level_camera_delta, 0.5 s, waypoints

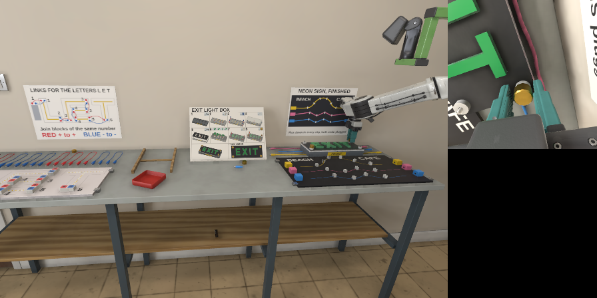R 797 470 1425, 0 100 0, 4 0 100, 31. Base. Camera 537, 1 36 93, 100 -2 0

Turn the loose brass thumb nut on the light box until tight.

R500500500500515500487 B500500500
